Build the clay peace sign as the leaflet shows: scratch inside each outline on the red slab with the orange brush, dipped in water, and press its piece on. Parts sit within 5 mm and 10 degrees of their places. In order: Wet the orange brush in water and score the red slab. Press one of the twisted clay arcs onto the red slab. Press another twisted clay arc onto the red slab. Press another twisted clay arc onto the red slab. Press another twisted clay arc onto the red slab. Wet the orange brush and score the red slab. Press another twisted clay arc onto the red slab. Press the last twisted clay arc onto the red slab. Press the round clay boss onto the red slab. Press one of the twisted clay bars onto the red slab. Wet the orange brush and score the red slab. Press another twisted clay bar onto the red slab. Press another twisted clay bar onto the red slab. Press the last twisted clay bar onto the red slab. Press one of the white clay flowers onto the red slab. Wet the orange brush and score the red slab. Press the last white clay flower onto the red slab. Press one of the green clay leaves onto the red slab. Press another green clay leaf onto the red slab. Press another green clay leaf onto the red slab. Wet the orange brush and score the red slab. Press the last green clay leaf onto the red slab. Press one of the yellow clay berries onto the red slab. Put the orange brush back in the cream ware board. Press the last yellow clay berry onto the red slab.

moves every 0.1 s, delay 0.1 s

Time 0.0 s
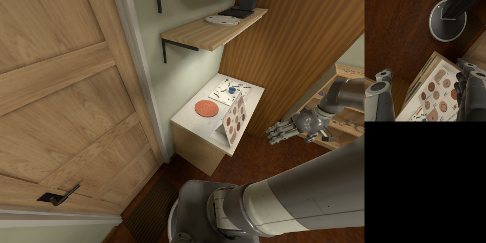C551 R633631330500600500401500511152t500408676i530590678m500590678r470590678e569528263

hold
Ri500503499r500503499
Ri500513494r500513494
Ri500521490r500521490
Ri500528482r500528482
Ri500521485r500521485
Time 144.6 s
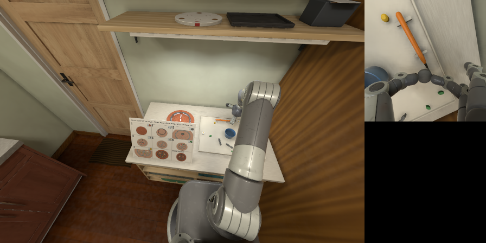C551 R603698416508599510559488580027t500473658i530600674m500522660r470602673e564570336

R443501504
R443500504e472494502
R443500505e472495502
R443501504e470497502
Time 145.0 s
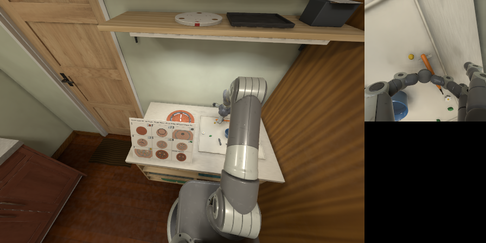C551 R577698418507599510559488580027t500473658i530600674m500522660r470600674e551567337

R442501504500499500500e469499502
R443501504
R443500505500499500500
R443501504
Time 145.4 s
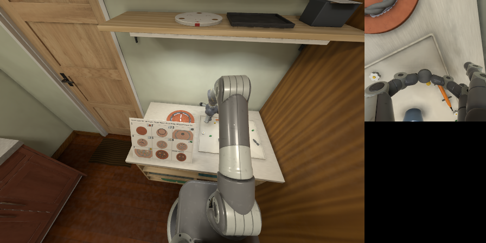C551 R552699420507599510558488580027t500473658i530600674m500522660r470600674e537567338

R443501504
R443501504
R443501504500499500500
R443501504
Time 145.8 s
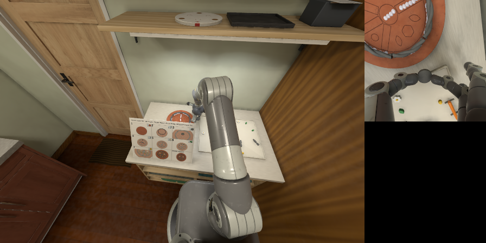C551 R527699422507599510558488581027t500473658i530600674m500522660r470600674e523569338

R444500505
R448500504
R455500503
R468501502500499501500
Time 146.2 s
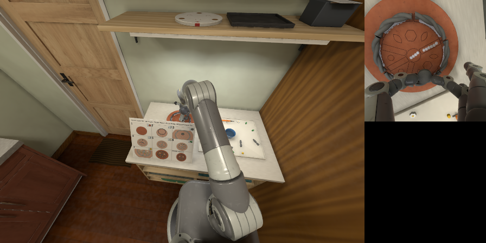C551 R503699424508599510557488581027t500473658i530600674m500522660r470600674e511575338

R481500501
R492500500
hold
hold
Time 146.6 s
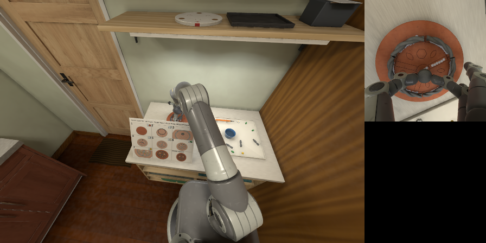C551 R495699424507599510557488582027t500473658i530600674m500522660r470600674e509576338

hold
hold
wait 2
R500504500
R500509500
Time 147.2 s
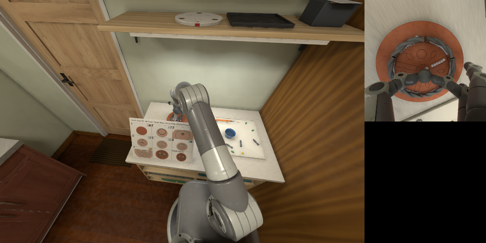C551 R495700424507599510557488582027t500473658i530600674m500522660r470600674e509576338

R500511500
R500510501
R500509500
R501507500
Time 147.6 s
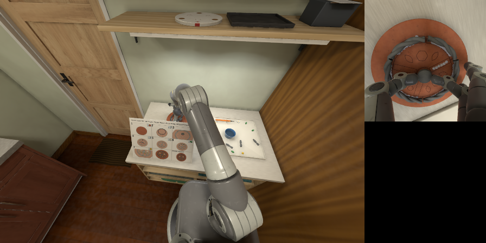C551 R495705425507599510557488582027t500473658i530600674m500522660r470600674e508579339

R500505500
R500505500
hold
hold
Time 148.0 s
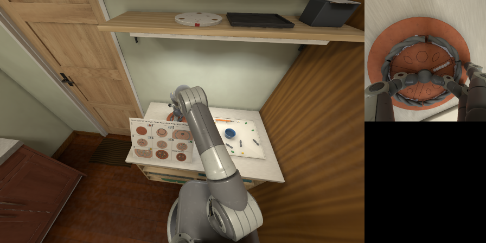C551 R495706425507599510557488582027t500473658i530600674m500523660r470600674e508580340

R500502500t500502499m500497499
R500501500t500500501m500499500
R500500500t500498500m500501500
Rt500497500m500503500
R500495499t500496500m500504500
R502489499500501499500t500506500i500525483m500497500r500525483
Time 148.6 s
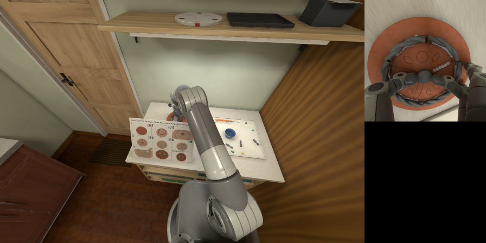C551 R495705424507599510557488582031t500470658i530600674m500525660r470600674e509579339

R508482496500503499500t500504499i500524484m500496499r500524484
R516479491500505500500t500508497i500515490m500490496r500515490
R530484485500508500500t500501500i500507494m500499500r500507494
R542492479500512500500t500504498i500501499m500494497r500499500
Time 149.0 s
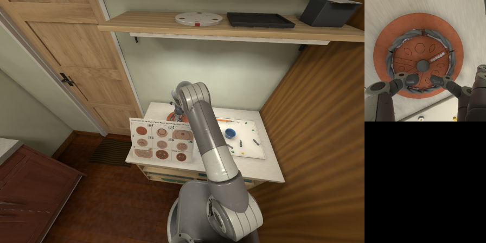C551 R503698421508599510563487577019t500476657i530621660m500518658r470621660e511571335

R548497475500514500500t500500501i500504497m500502502r500504496
R550497474500514500500t500501500i500501499m500497500r500501499
R551496473499515500500t500505498i500497502m500492497r500496503
R552496473499515500500t500501501i500501499m500502501r500502499
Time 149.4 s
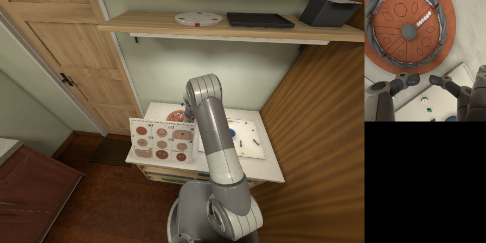C551 R524696409510599508578488561016t500477657i530622660m500516658r470622659e518561331

R552497474499515500500i500504496
R551497473499515500500i500505496
R551498473500515500500i500505496
R551499474500515500500
